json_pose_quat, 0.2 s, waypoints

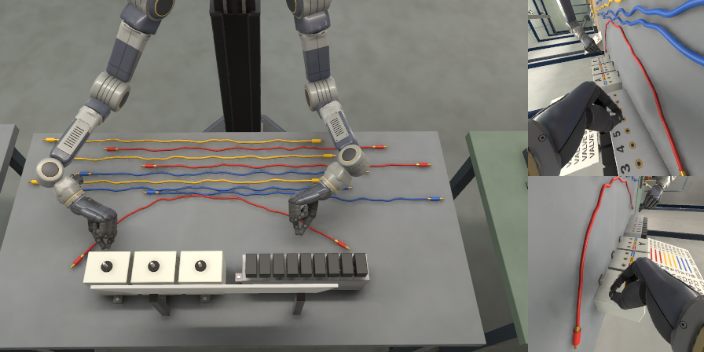R 664 -337 53, 79 7 -61, -6 100 4, 0, tips 15 40 123, 17 52 124, 6 45 64, -10 43 57, -22 42 52. L 633 182 69, 84 -15 -53, 15 99 -4, 0, tips 15 -42 124, 17 -51 125, 6 -45 63, -10 -43 56, -22 -42 51. Base. Camera 1076 81 1202, -47 1 -88, 1 100 0
{"right": {"position": [0.664, -0.337, 0.053], "rotation": [0.442, -0.016, 0.896, 0.032], "gripper": 0.000, "thumb": [0.015, 0.040, 0.123], "index": [0.017, 0.052, 0.124], "middle": [0.006, 0.045, 0.064], "ring": [-0.010, 0.043, 0.057], "little": [-0.022, 0.042, 0.052]}, "left": {"position": [0.633, 0.182, 0.069], "rotation": [0.482, 0.055, 0.873, -0.054], "gripper": 0.000, "thumb": [0.015, -0.042, 0.124], "index": [0.017, -0.051, 0.125], "middle": [0.006, -0.045, 0.063], "ring": [-0.010, -0.043, 0.056], "little": [-0.022, -0.042, 0.051]}, "base": [0.000, 0.000, 0.000]}

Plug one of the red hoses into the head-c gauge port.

{"right": {"position": [0.663, -0.337, 0.052], "rotation": [0.446, -0.029, 0.894, 0.038], "thumb": [0.015, 0.041, 0.124], "index": [0.017, 0.051, 0.125], "middle": [0.006, 0.044, 0.075], "ring": [-0.010, 0.040, 0.066], "little": [-0.021, 0.039, 0.060]}, "left": {"thumb": [0.017, -0.055, 0.118], "index": [0.019, -0.036, 0.119], "middle": [0.006, -0.045, 0.062], "ring": [-0.011, -0.042, 0.056]}}
